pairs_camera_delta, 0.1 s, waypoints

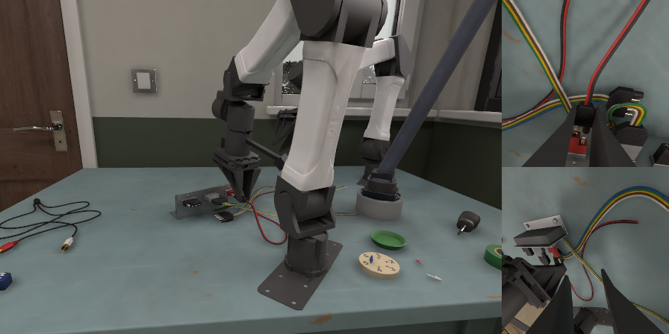R 76 -60 748, -48 86 -17, 69 49 54, 31. L -16 66 610, -12 92 38, -81 13 -57, 18. Camera 262, 2 -97 -25

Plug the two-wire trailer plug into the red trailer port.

R: position x=-1 y=+0 z=+0 rotation rx=-0.7 ry=-0.4 rz=+0.4 | L: position x=-2 y=+0 z=+2 rotation rx=-0.1 ry=+0.1 rz=-0.3 grip=-10
